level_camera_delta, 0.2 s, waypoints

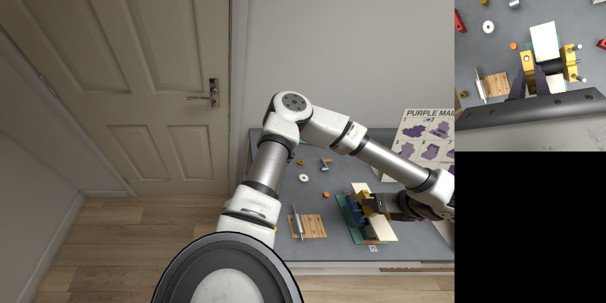R 440 530 241, -1 91 42, 100 1 0, 18. Base. Head 0 50. Camera 671, 0 77 64, 100 0 0

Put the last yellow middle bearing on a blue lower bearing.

R498520501500500501482 B500500500
